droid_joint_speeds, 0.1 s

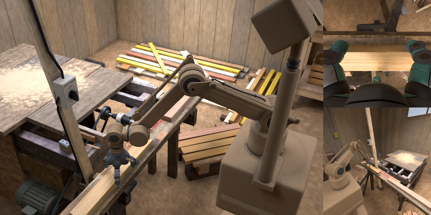R joints -28 65 141 0 90 -32, 594 305 778, 0 0 -100, 50 87 0, 121, tips 0 -71 120, 61 35 120, -61 35 119. Torso joints 107. Camera -118 1172 1903, 40 -71 -57, -87 -49 0

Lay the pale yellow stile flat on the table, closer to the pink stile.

[0.01, 0.20, 0.11, 0.00, 0.00, -0.01, 0.22, 0.000, 0.035, 0.000, -0.029, -0.015, 0.000, 0.029, -0.015, 0.000, 0.000]
